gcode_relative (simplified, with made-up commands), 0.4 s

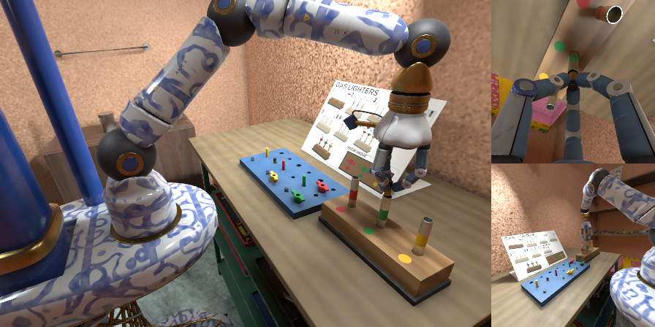R 525 -246 168, -2 -1 -100, 100 1 -2, 7, tips 0 -12 146, 10 6 146, -9 5 145. Base. Camera 102 -544 456, 33 83 -45, 92 -40 -6

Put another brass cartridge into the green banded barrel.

G91 G1 X0.3 Y-0.1 Z-9.7 A0.0 B0.0 C0.0 S0.0
